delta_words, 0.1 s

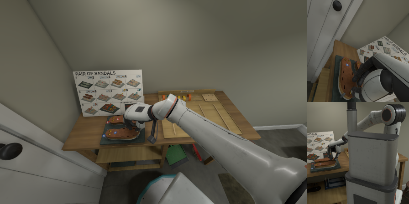R -104 503 289, -16 98 8, -89 -18 42, 13, tips 22 50 177, 33 84 178, 9 84 178, -14 57 93, -30 56 85. Base. Head 43 46. Camera 1386, 0 72 69, 100 0 0

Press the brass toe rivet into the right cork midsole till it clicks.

R right 1 down 6 near 1 tipaway 0 open 3t499497501m500500500r500500500l500500500 B500500500
